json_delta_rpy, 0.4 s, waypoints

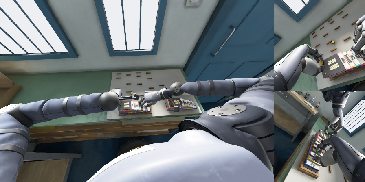R 336 -174 63, 12 32 -94, 31 89 34, 15, tips 15 32 124, 24 62 125, 6 62 125, -10 40 66, -21 39 59. L 404 -38 105, 0 0 -100, -97 24 0, 14, tips 15 -31 124, 24 -60 125, 6 -60 125, -10 -40 66, -21 -39 59. Base. Head -23 55. Camera 115 -29 598, 53 -22 -82, -39 -92 0

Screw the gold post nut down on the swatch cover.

{"right": {"position": {"x": 0.2, "y": 1.1, "z": -4.5}, "rotation": {"roll": -0.4, "pitch": 0.4, "yaw": 0.1}, "grip": 0.20, "thumb": {"thumb_x": -0.3, "thumb_y": -0.5, "thumb_z": 0.6}, "index": {"index_x": -0.5, "index_y": 0.4, "index_z": -0.1}, "middle": {"middle_x": 0.7, "middle_y": 9.9, "middle_z": 3.9}, "ring": {"ring_x": -0.3, "ring_y": 0.1, "ring_z": -0.1}, "little": {"little_x": 0.4, "little_y": 0.0, "little_z": -0.1}}, "left": {"position": {"x": 1.6, "y": 0.3, "z": -0.7}, "rotation": {"roll": 0.0, "pitch": -0.1, "yaw": -11.0}, "grip": 0.10, "thumb": {"thumb_x": -0.1, "thumb_y": -2.6, "thumb_z": -0.9}, "index": {"index_x": -0.7, "index_y": 4.2, "index_z": -0.6}, "middle": {"middle_x": 0.0, "middle_y": 3.7, "middle_z": -0.7}, "ring": {"ring_x": -0.1, "ring_y": 0.4, "ring_z": -0.2}, "little": {"little_x": 0.3, "little_y": 0.0, "little_z": 0.0}}, "base": {"forward": 0.1, "left": 0.0, "turn_left": 0.0}}
